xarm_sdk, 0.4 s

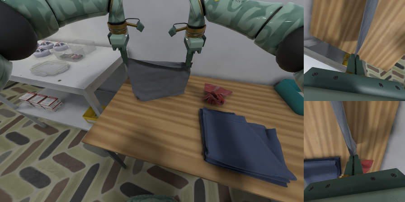R 669 -175 1021, 11 -9 -99, 99 -2 11, 3. L 679 128 1029, 12 0 -99, -99 3 -12, 2. Base. Head 0 47. Camera 199 0 1252, 68 0 -73, 0 -100 0
right.set_servo_cartesian([669.2, -174.9, 1020.6, 173.5, 4.9, 88.6])
right.set_gripper_position(21)
left.set_servo_cartesian([678.7, 127.9, 1028.8, -173.4, 0.3, -91.9])
left.set_gripper_position(15)
base.move(0.0, 0.0, 0.0)
head.move(0.0, 47.1)

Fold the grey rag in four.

right.set_servo_cartesian([649.6, -174.9, 1054.8, 174.8, 4.9, 88.3])
right.set_gripper_position(23)
left.set_servo_cartesian([659.3, 128.5, 1062.9, -174.7, 0.3, -91.9])
left.set_gripper_position(0)
head.move(0.0, 47.0)
